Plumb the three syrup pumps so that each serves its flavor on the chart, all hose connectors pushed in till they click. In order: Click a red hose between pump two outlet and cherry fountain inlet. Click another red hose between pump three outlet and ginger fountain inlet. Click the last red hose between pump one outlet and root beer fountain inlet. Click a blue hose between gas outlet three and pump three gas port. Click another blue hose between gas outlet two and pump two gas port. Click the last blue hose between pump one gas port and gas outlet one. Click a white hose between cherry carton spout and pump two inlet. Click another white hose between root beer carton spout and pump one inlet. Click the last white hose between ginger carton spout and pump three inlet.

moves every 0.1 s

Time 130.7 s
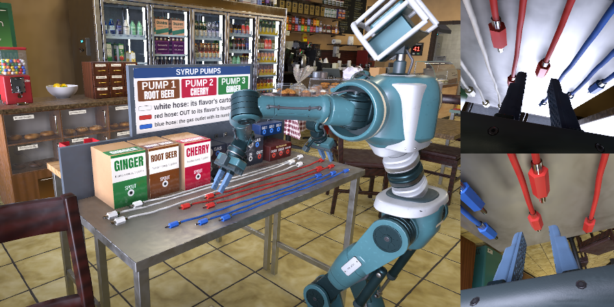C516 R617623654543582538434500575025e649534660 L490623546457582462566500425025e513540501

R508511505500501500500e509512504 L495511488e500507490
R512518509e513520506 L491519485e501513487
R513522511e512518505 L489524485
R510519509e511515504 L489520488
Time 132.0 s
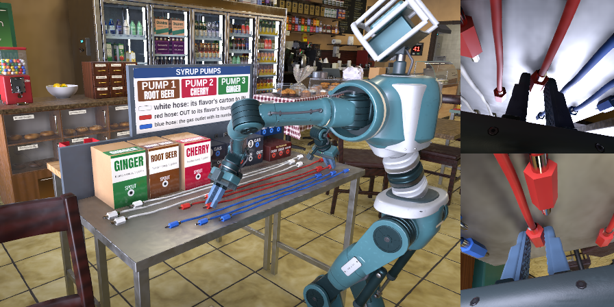C516 R624633659543582538435500576018e655543662 L485634538457582462566500424019e513546497

R499495500 L500495500
R499487499 L500487501
R498473498 L501473502500501500500
R496459498 L503458503
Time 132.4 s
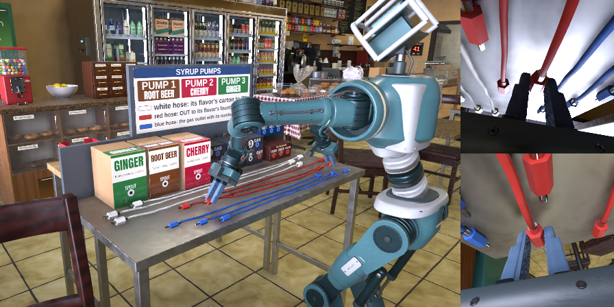C516 R623627658543582538435500576018e657540663 L485628538456582463565500424019e514544495

R494449497500499500500 L504449504500502500500
R494446497500497499500 L503445506
R493446498500496499500 L504446507499503500500
R490446498500495500500 L505446510499505500500e503481495
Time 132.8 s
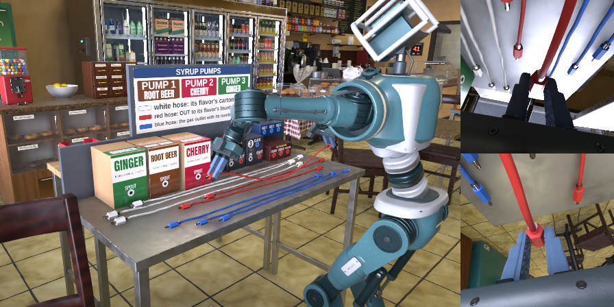C516 R621607657542582539432500574018e661528662 L487607541456582464563500423019e515538489

R488451499500491500500e503472493 L508450516499509500500
R486458501500486499500 L513457525499513500500
R484468502500483499500 L517468531500516500500
R485479503500482500500 L518480534500518500500
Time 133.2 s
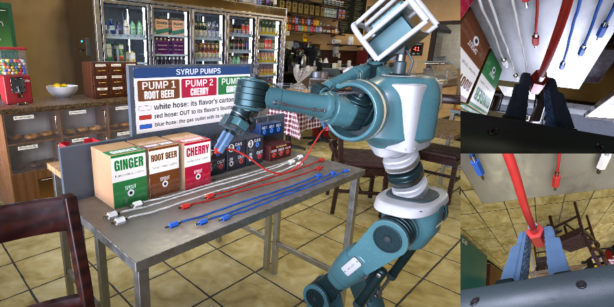C516 R614586657534582546419500559018e662518659 L492586551450582473547500412019e516530492

R485487504500481500500 L518488534500519500500
R486493505500481500500 L518493535500519500500
R486496504500481501500 L519496535500518500500
R486497504500481501500 L519497535500518500500
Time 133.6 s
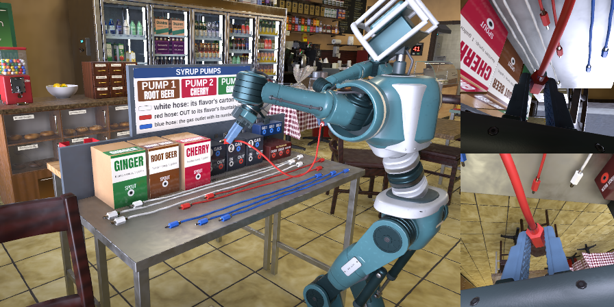C516 R608582659519582554406500534018e664516659 L500582566444582487521499402019e515527501

R485497504500480500500 L520498535501519500500
R484498503500481500500 L520498536501519500500
R484499503500481500500 L520499536500518500500
R484499503500481500500 L520499536500518499500
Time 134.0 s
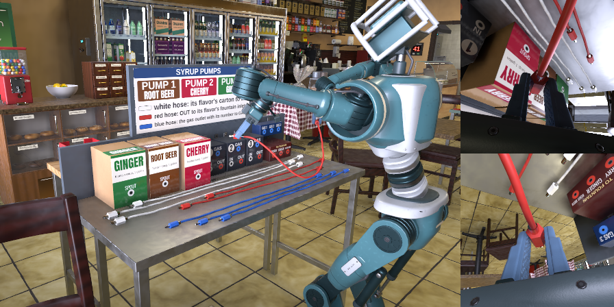C516 R601581661503582557400500505018e666516659 L508581582442582504493500400019e515525511

R483499502500481501500e505498500 L521499537500519499500e503494523
R482499502500481501500 L521499538500519500500
R482499502500481500500 L521499539500518500500
R481500502500481500500 L522500540500518500500
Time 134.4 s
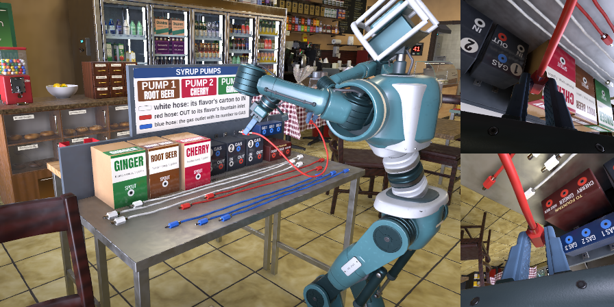C516 R593581662486582556403500476018e668516659 L517581599446582519466499406019e516523522

R479504502500481500500 L521504541501519500500
R477511504500481500500 L520510543501519499500
R475520507500482501500 L517520544500517499500
R475531509500485501500 L512531543500515500500
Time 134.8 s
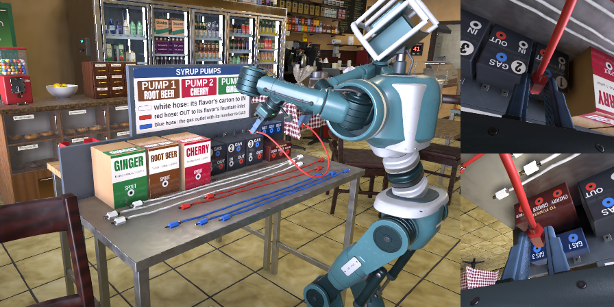C516 R583586663471582549413500450018e667520661 L526585617454582533442499419019e518526534

R477540510500488500500 L507539540501512500500
R478545511500490500500 L503544535501509500500
R479548512500492500500 L500546531501507500500
R481550513500494500500e479525500 L498548529501506500500e509526523
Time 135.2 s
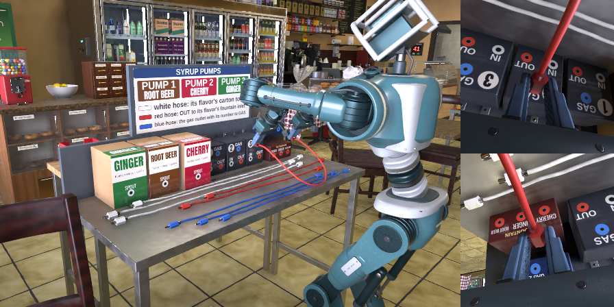C516 R575601668465582545422500438018e661530662 L528601632459582539431500428019e522537546

R483551512500496501500 L496549526500504500500
R484550512500497501500 L494549523500503500500
R487543511 L495542518
R491531508500499500500 L495530512501501500500
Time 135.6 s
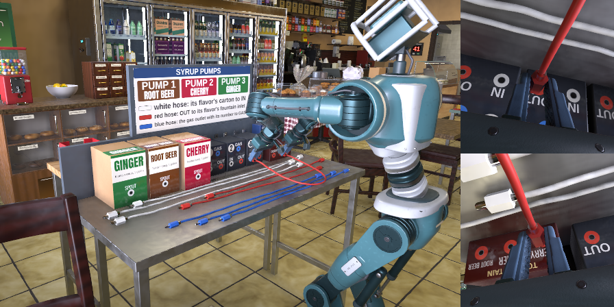C516 R567625674461582542426500433018e652542662 L526624643461582541426499432019e527548555

R495517504 L497516506
R498507501 L499507502
L499501500
hold
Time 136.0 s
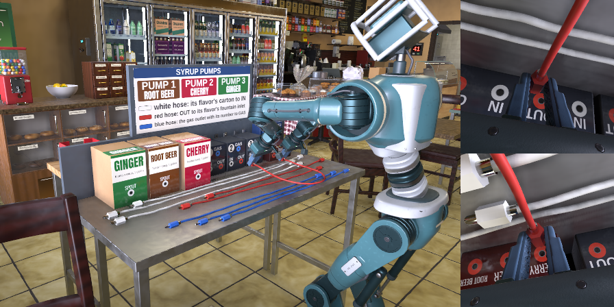C516 R565630675461582542426500432018e650545661 L525628645461582542426500433019e528551556

hold
hold
R498498503 L494499499
R496496506500499500500 L488497499
R495496508 L486497501500499499500
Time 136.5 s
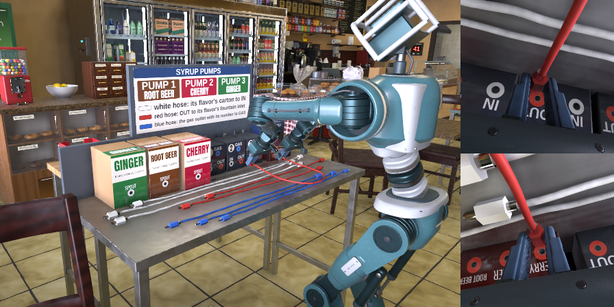C516 R565629676461582542427500432018e650545661 L523628645461582542426500433019e528551556

R495497507 L489498503
R495498506 L493499504
R495499506 L495500505
R494500506 L495500506
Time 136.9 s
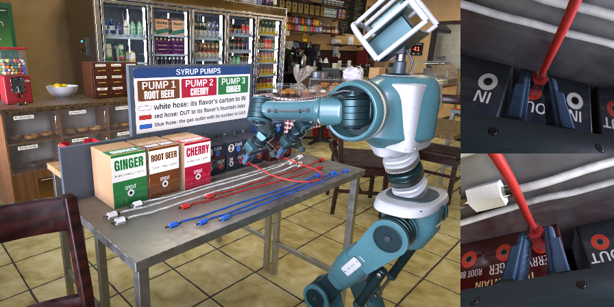C516 R563628678461582542427500432018e649545660 L519627646462582542427500432019e528551556

R494500507 L494500506
R496500505 L496499505
hold
hold
